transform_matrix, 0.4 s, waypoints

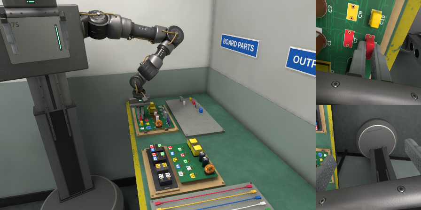R 457 8 488, 0 0 -100, 0 -100 0, 110. L 177 397 40, 0 -1 -100, -32 -95 1, 10. Base. Camera 1093 0 564, -79 44 -42, 50 87 -3
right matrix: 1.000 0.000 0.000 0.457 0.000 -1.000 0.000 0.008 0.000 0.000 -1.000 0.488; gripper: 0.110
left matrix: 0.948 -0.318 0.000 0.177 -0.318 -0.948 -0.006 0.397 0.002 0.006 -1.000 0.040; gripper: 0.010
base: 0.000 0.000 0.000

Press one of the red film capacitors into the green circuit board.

left matrix: 0.944 -0.331 -0.001 0.177 -0.331 -0.944 -0.007 0.398 0.001 0.007 -1.000 0.022; gripper: 0.000
